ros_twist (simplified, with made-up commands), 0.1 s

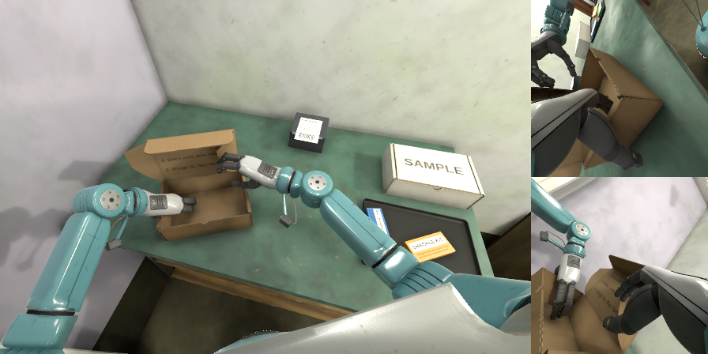R 505 -28 129, 48 62 -62, 37 49 79, 42, tips 15 19 125, 21 74 125, 4 76 126. L 511 144 23, 45 10 -89, -1 99 11, 81, tips 15 1 124, 19 -97 125, 4 -94 126. Base. Head -15 52. Camera 110 -20 616, 60 -16 -79, -26 -97 0

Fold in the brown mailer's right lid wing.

right_twist: {linear: {x: -0.050, y: -0.001, z: -0.005}, angular: {x: 0.00, y: 0.00, z: 0.00}}
right_gripper: {position: 0.042}
right_thumb: {thumb_x: 0.000, thumb_y: 0.000, thumb_z: 0.000}
right_index: {index_x: 0.000, index_y: 0.000, index_z: 0.000}
right_middle: {middle_x: 0.000, middle_y: 0.000, middle_z: 0.000}
left_twist: {linear: {x: 0.000, y: 0.000, z: 0.000}, angular: {x: 0.00, y: 0.00, z: 0.00}}
left_gripper: {position: 0.079}
left_thumb: {thumb_x: 0.000, thumb_y: 0.000, thumb_z: 0.000}
left_index: {index_x: 0.000, index_y: 0.000, index_z: 0.000}
left_middle: {middle_x: 0.000, middle_y: 0.000, middle_z: 0.000}
cmd_vel: {linear: {x: 0.000, y: 0.000}, angular: {z: 0.00}}
head: {pan: 0.00, tilt: 0.00}
